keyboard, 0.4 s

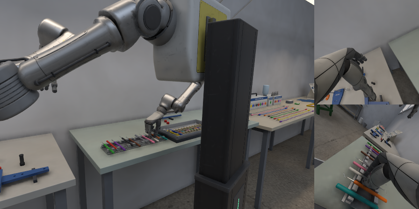R -21 385 1047, -6 100 -4, -81 -8 -58, 0, tips 17 39 134, 17 61 136, 7 47 73, -11 45 64. L -438 87 788, 0 100 0, 77 0 -64, 104, tips 9 10 133, 25 -112 135, 6 -113 135, -11 -113 131. Base. Camera 1261, 0 18 98, 100 -2 0

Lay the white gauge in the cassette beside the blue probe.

R> d1 r11 w1
